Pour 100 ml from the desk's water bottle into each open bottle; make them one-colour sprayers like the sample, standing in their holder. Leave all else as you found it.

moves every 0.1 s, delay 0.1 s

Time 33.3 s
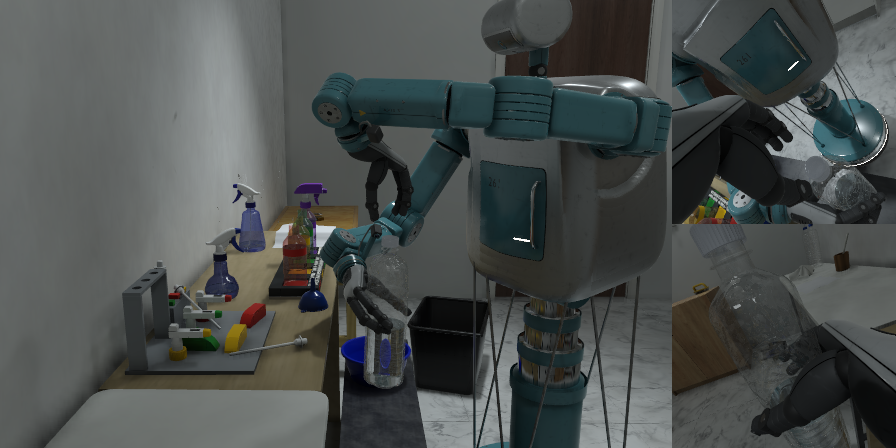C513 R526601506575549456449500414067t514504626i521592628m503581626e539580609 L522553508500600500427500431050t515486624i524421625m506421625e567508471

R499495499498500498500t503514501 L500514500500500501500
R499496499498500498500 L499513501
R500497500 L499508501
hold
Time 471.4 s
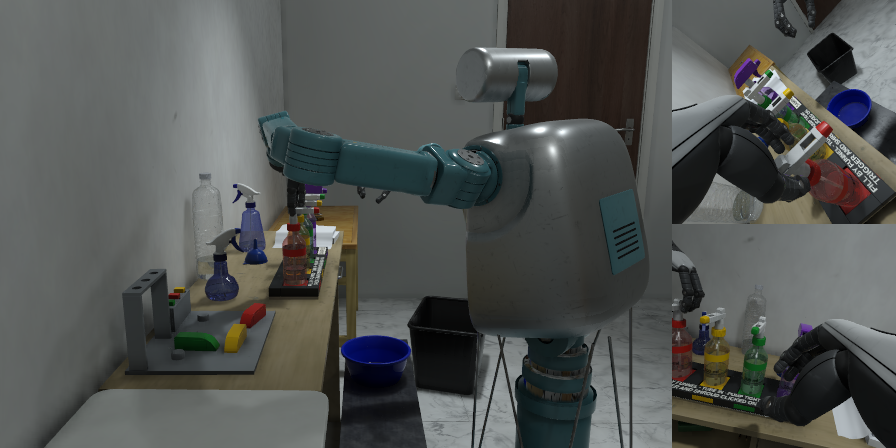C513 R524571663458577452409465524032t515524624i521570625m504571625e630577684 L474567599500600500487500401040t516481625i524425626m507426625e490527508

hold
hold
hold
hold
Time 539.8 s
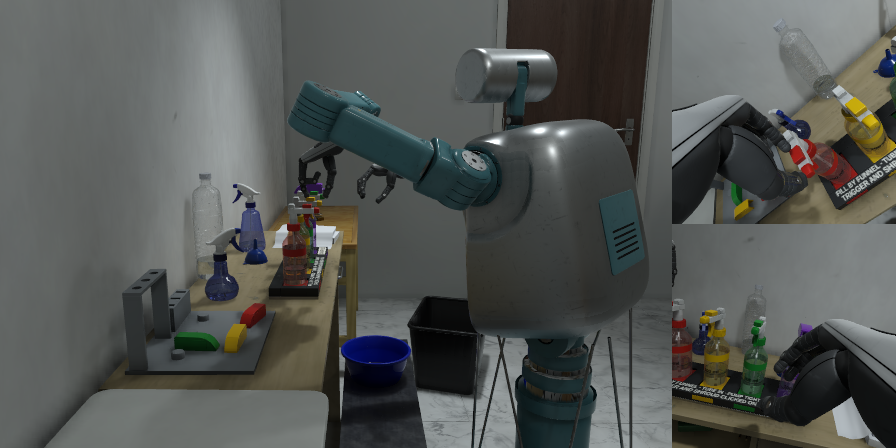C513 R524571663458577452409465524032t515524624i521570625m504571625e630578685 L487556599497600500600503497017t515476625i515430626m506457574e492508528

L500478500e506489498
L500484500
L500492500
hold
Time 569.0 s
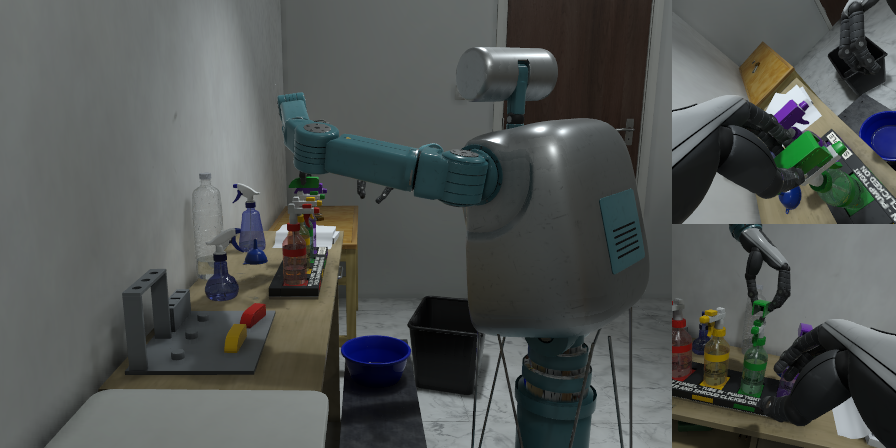C513 R524571663458577452409465524032t515524624i521570625m504571625e630577684 L477557650499600500494500400019t514471624i523437625m506437625e489528559

hold
hold
hold
hold
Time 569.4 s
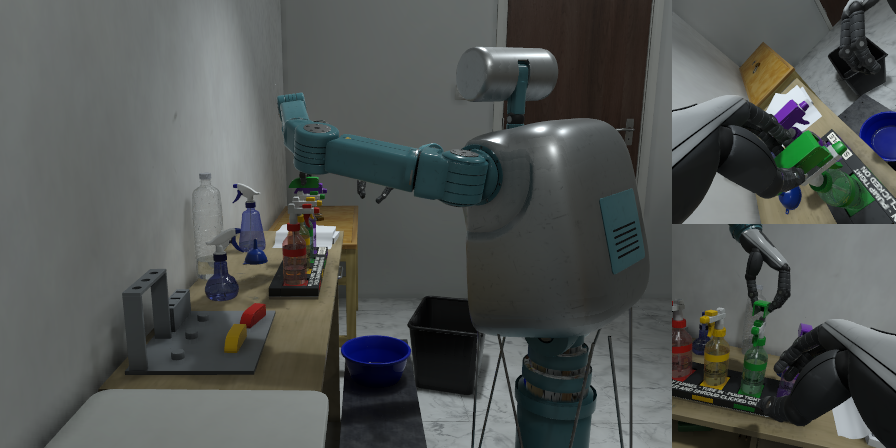C513 R524571663458577452409465524032t515524624i521570625m504571625e630577684 L477557650499600500494500400019t515471624i523437625m506437625e489528559

hold
hold
hold
L501502500501501500500
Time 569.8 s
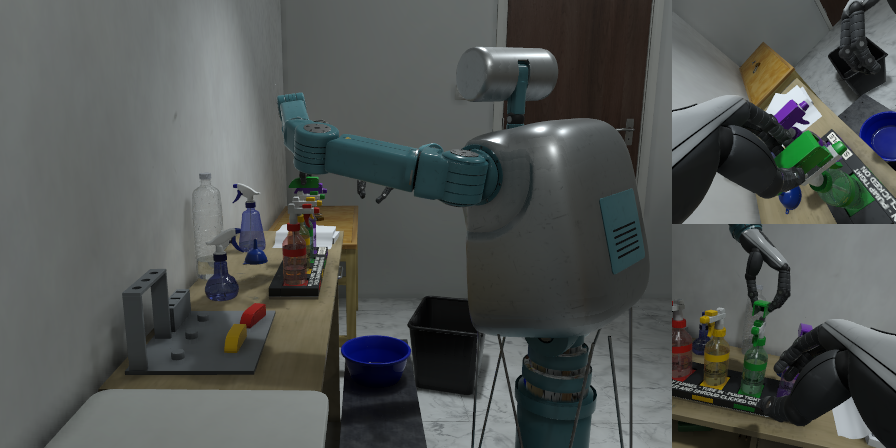C513 R524571663458577452409465524032t515524624i521570625m504571625e630577684 L477557650499600500494500400019t515471624i523437625m506437625e489528559

L503505499502501501500
L502509499
L502510500501501500500
L501512500
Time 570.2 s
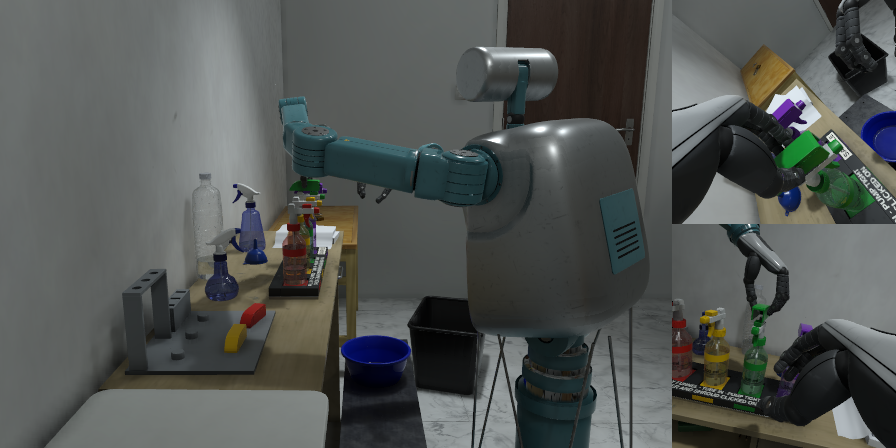C513 R524571663458577452409465524032t515524624i521570625m504571625e630577684 L478560649499600502493502400019t515471624i523437625m506437625e488530557

L500512500
L499511500
L500508500
L500505500
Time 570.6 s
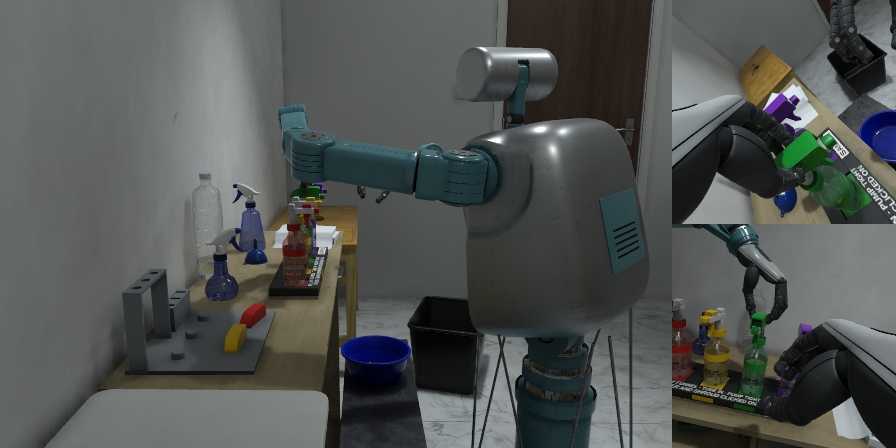C513 R524571663458577452409465524032t515524624i521570625m504571625e630577684 L478564649499600502493502400019t515471624i523437625m506437625e488532556

hold
hold
hold
L500504500
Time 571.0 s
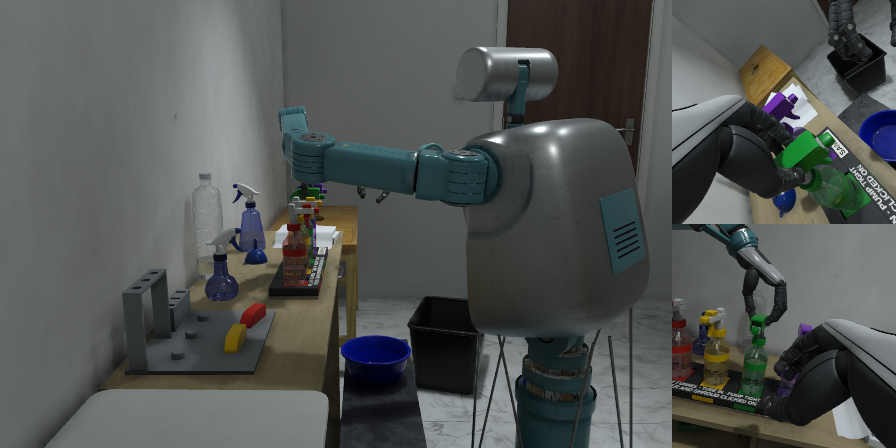C513 R524571663458577452409465524032t515524624i521570625m504571625e630577684 L478564649499600502493502400019t515471624i523437625m506437625e488533556

L500506500t504472489i498515495m499514494
L500509500
L500512500
L500513500
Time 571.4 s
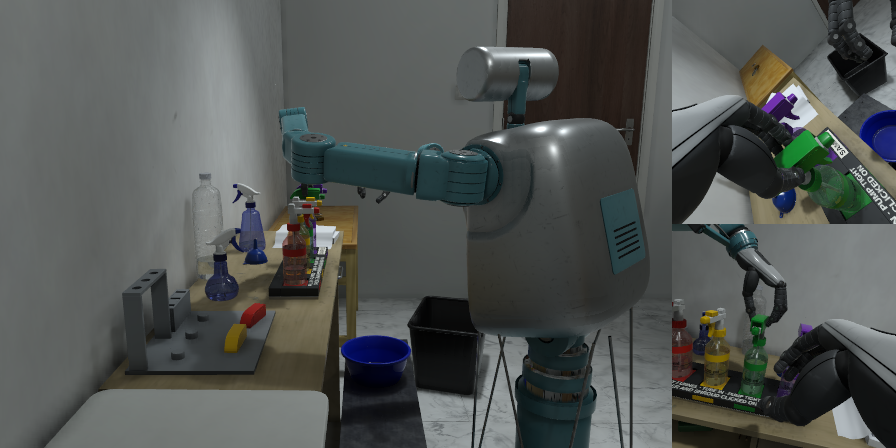C513 R524571663458577452409465524032t515524624i521570625m504571625e630577684 L478565650499600503493503400019t515471624i523437625m506437625e488533556

L499514500
L499515500t503471489i498514495m500515494
L499514500
L499509500
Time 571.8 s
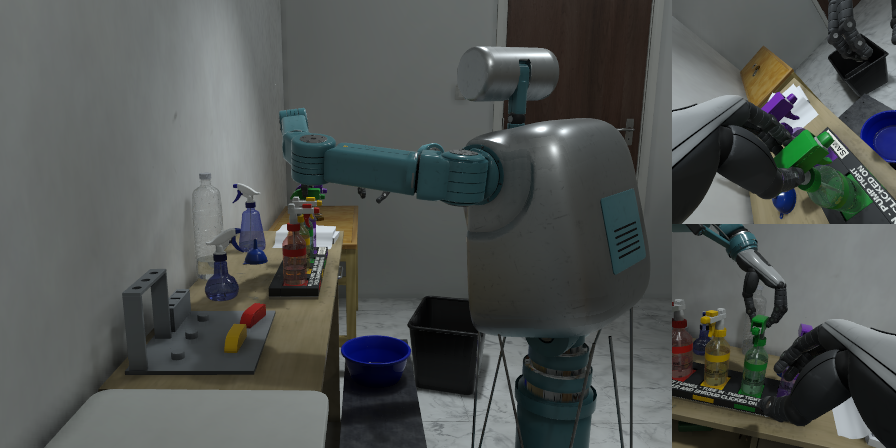C513 R524571663458577452409465524032t515524624i521570625m504571625e630577684 L478565650498600504493504400019t515471624i523437625m507437625e487534556

L499504500
L500499500
L500496500
L500495500
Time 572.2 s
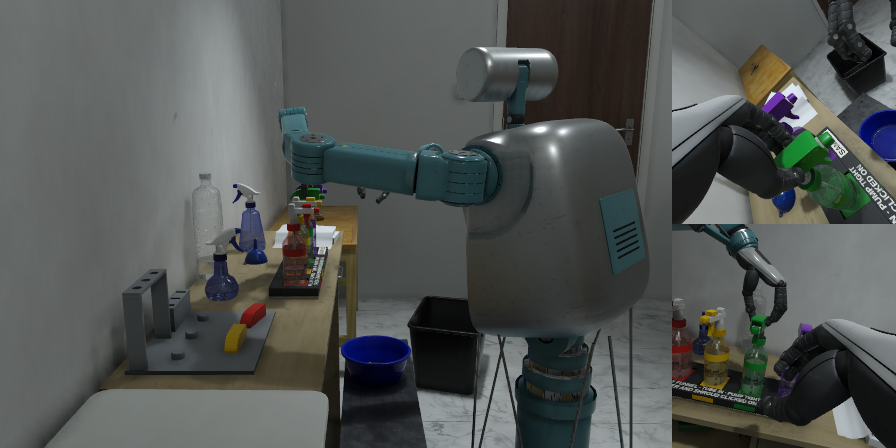C513 R524571663458577452409465524032t515524624i521570625m504571625e630577684 L478565650499600502493502400019t515471624i523437625m507437625e488533556

hold
hold
hold
hold
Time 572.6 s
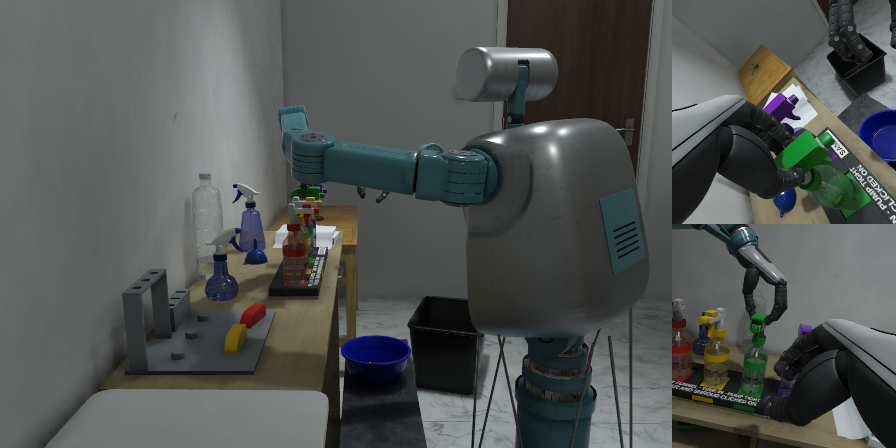C513 R524571663458577452409465524032t515524624i521570625m504571625e630577684 L478564650499600502493502400019t515471624i523437625m507437626e488533556

hold
hold
hold
hold
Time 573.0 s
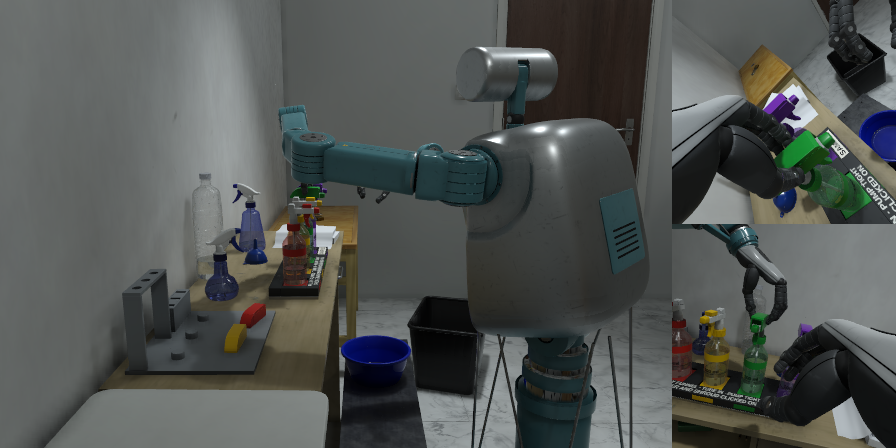C513 R524571663458577452409465524032t515524624i521570625m504571625e630577684 L478564650499600502493502400019t515471624i523437625m507437626e488533556

L500502500
L500504500e499498499
L500504500
L500503500t502477493i499511497m499512495
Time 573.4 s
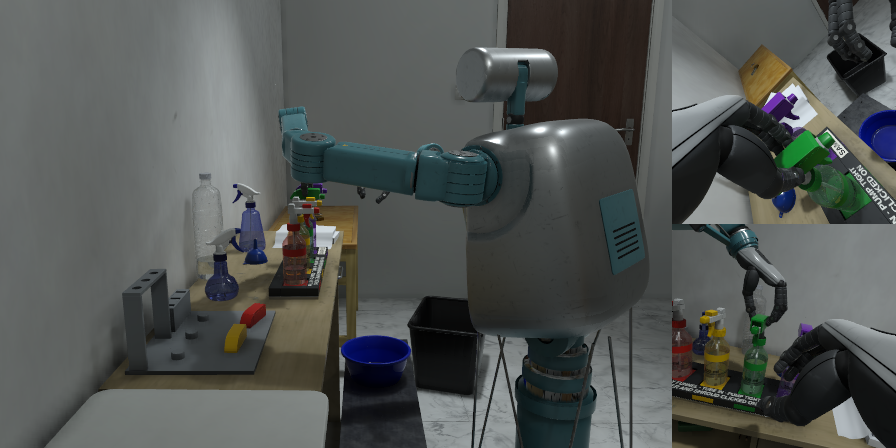C513 R524571663458577452409465524032t515524624i521570625m504571625e630578685 L478565650499600502493502400019t515471624i523437625m507437626e488532556

Lt501492498i500504499m500504498
Lt500501500i500499500m500499500
L499503500t500501500m500499500
Lt500502500i499498500m500498500
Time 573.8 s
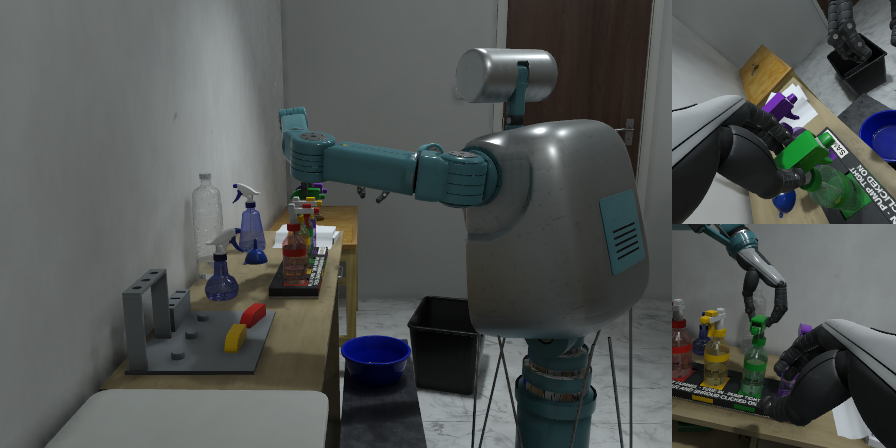C513 R524571663458577452409465524032t515524624i521570625m504571625e630578685 L478565650499600503493502400022t515473624i523435625m507435626e488532556

Lt500502500i500498500m500498500
Lt500505500i500494500m500493500
Lt500506500i500493500m500493500
Lt500504500i500495500
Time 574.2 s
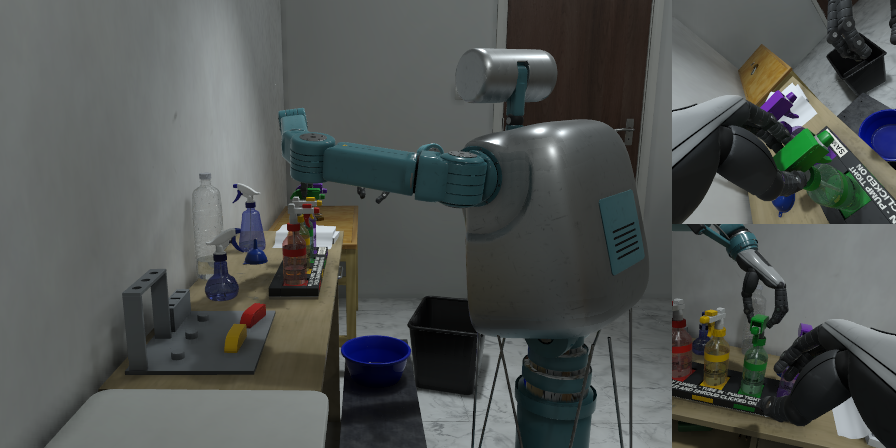C513 R524571663458577452409465524032t515524624i521570625m504571625e630578685 L478565650499600502493502400032t515477624i523430625m507429626e487533556

hold
Li501500500
hold
hold
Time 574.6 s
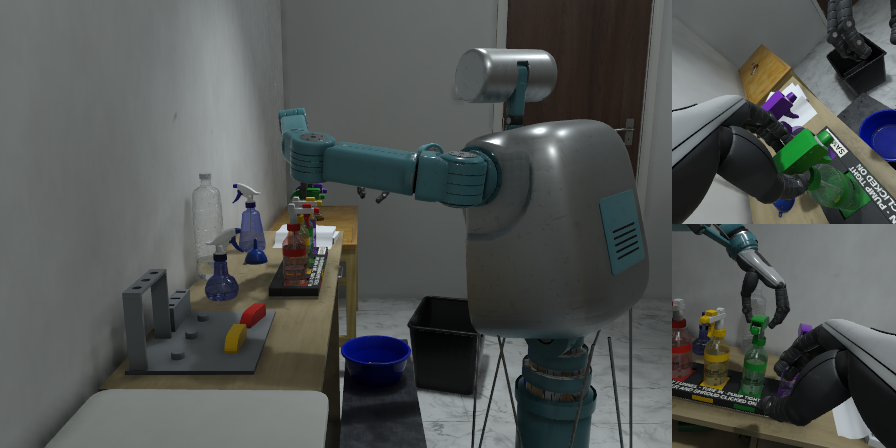C513 R524571663458577452409465524032t515524624i521570625m504571625e630578685 L478565650499600502493502400036t515479624i524428625m507427626e487533556

hold
hold
hold
hold
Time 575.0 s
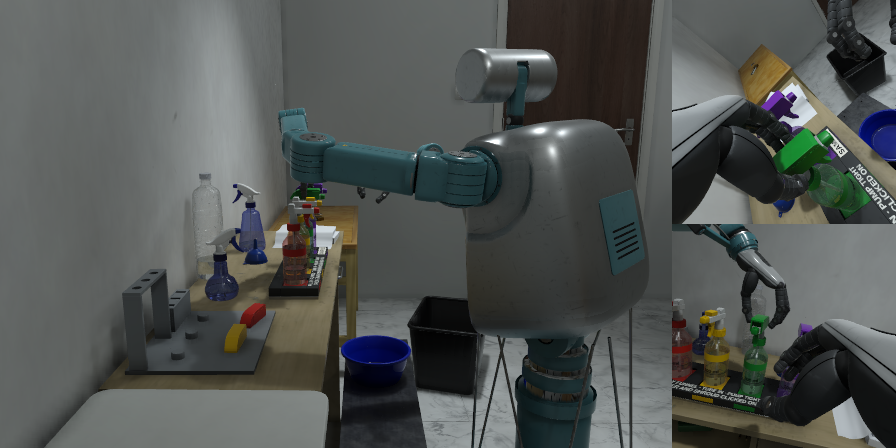C513 R524571663458577452409465524032t515524624i521570625m504571625e630578685 L478565650499600502493502400036t515479624i524428625m507427626e487533556

hold
hold
hold
hold
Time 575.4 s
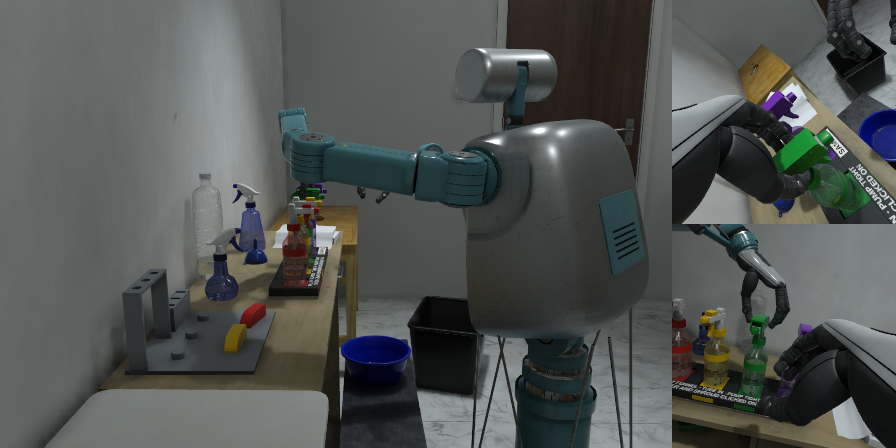C513 R524571663458577452409465524032t515524624i521570625m504571625e630578685 L478565650499600502493502400036t515479624i524428625m507427626e487533556

hold
hold
hold
hold
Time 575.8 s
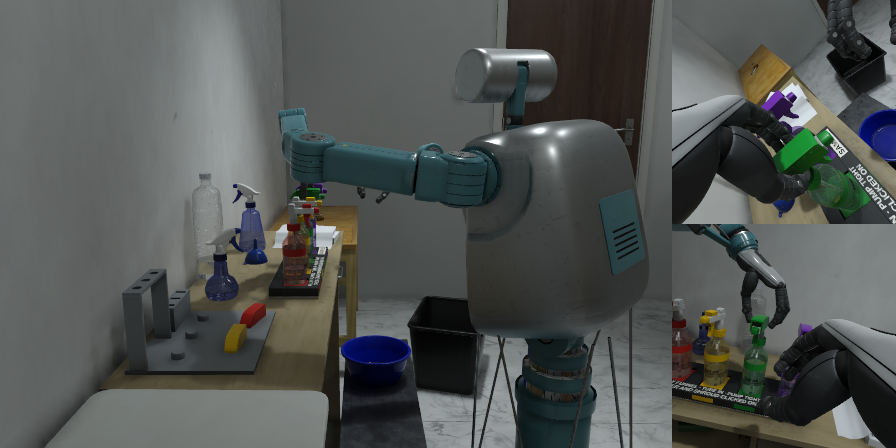C513 R524571663458577452409465524032t515524624i521570625m504571625e630578685 L478565650499600502493502400036t515479624i524428625m507427626e487533556

hold
hold
hold
hold
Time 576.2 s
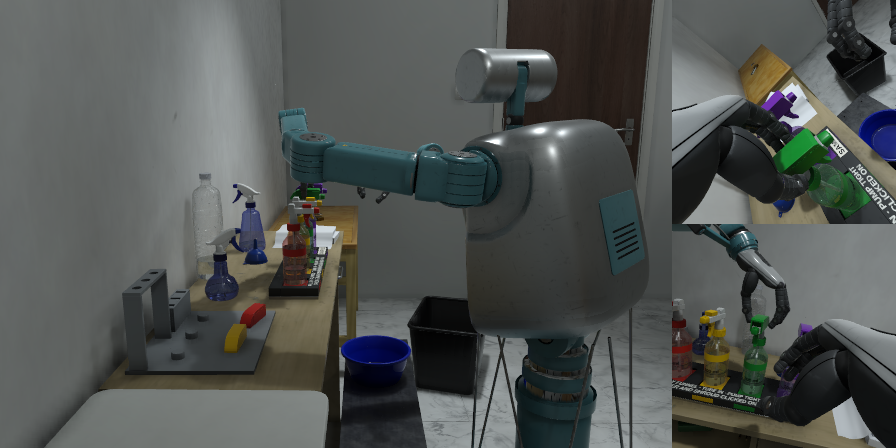C513 R524571663458577452409465524032t515524624i521570625m504571625e630578685 L478565650499600502493502400036t515479624i524428625m507427626e487533556

hold
hold
hold
hold
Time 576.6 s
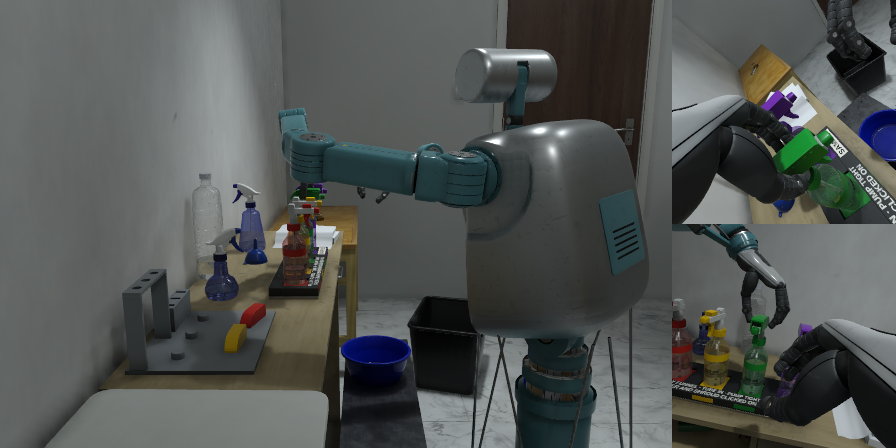C513 R524571663458577452409465524032t515524624i521570625m504571625e630578685 L478565650499600502493502400036t515479624i524428625m507427626e487533556

hold
hold
hold
hold
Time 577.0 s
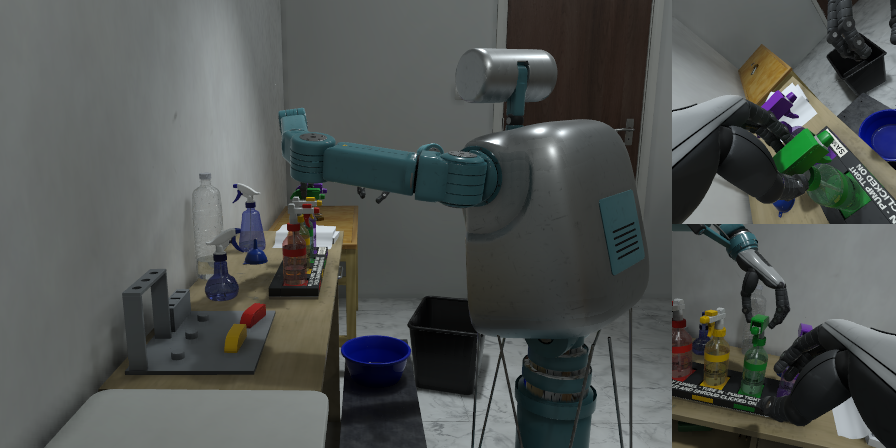C513 R524571663458577452409465524032t515524624i521570625m504571625e630578685 L478565650499600502493502400036t515479624i524428625m507427626e487533556

hold
hold
hold
hold
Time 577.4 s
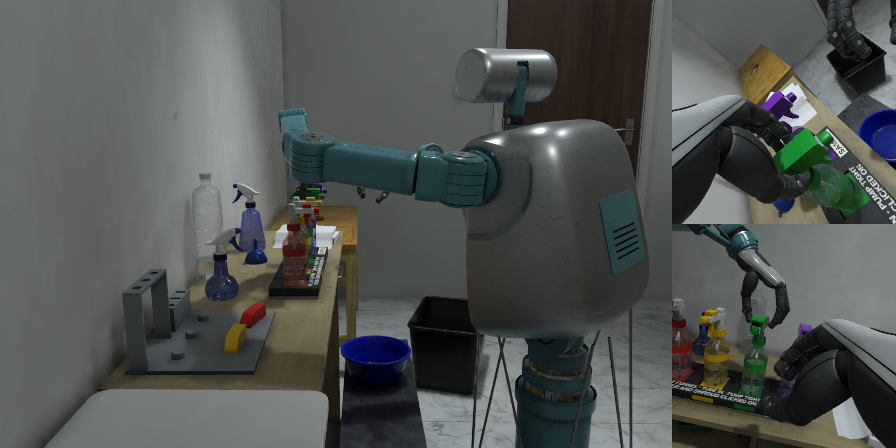C513 R524571663458577452409465524032t515524624i521570625m504571625e630578685 L478565650499600502493502400036t515479624i524428625m507427626e487533556

hold
hold
hold
hold
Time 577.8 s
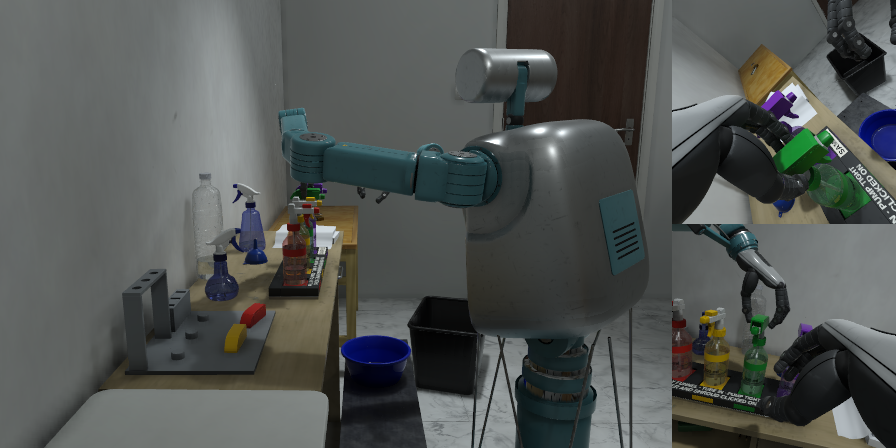C513 R524571663458577452409465524032t515524624i521570625m504571625e630578685 L478565650499600502493502400036t515479624i524428625m507427626e487533556

L500490499
L497480497500499500500
L485474489500496500500
L471475478500491500500
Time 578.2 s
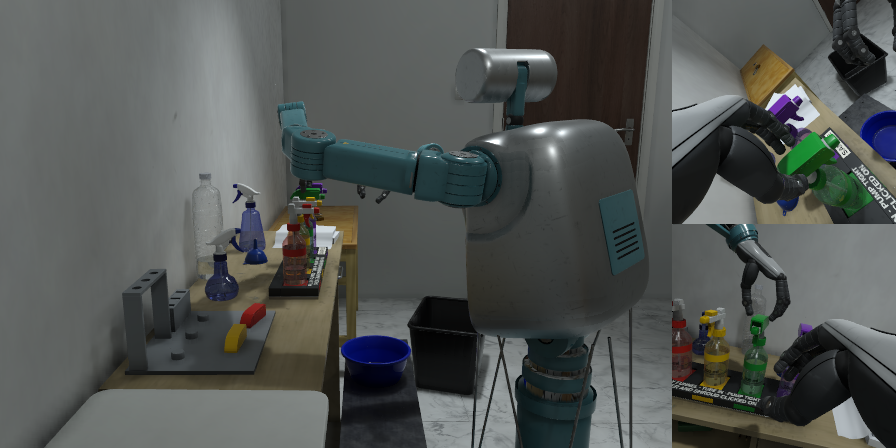C513 R524571663458577452409465524032t515524624i521570625m504571625e630578685 L476559648499600502495502400036t515479624i524428625m507427626e488530555

L463483463500486500500
L464493452500483500500e491495455
L470504445499481500500
L476511442499480499500
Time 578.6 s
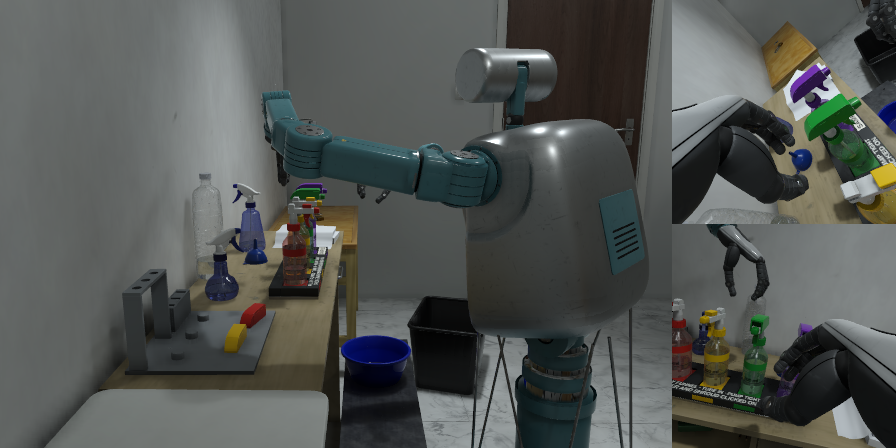C513 R524571663458577452409465524032t515524624i521570625m504571625e630577684 L462555629498600502518502402036t515479624i524428625m507427626e485528538

L482518441500480499500
L485520440500480500500
L488522440499480500500
L489523441499479499500
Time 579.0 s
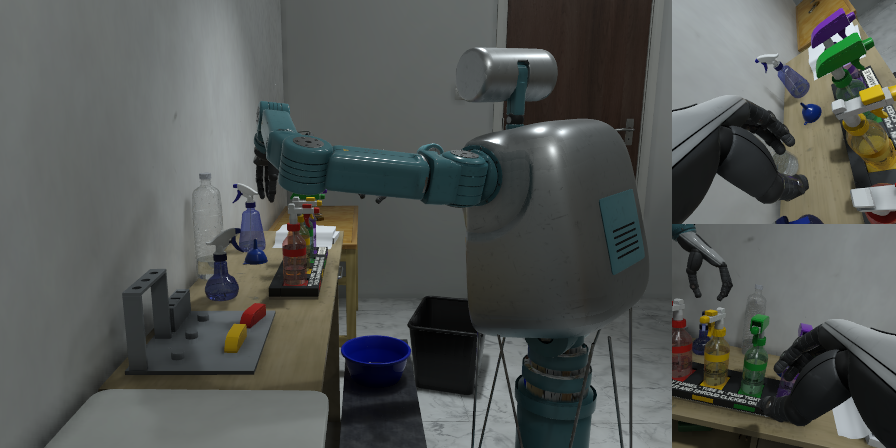C513 R524571663458577452409465524032t515524624i521570625m504571625e630577684 L456563603498600502546502411036t515479624i524428625m507427626e487533514

L491525442500480499500
L492525441500480499500
L493525441499480499500
L493526441499480499500
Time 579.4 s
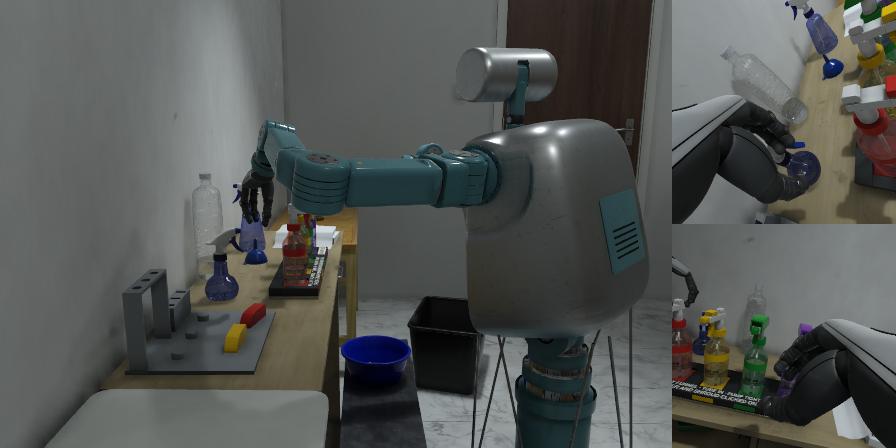C513 R524571663458577452409465524032t515524624i521570625m504571625e630577684 L454573579499600501570502429036t515479624i524428625m507427626e496539493

L494527442499480500500
L494527442499480500500e530509463
L494527442500481500500e530509466
L494527442500481499500e532509469
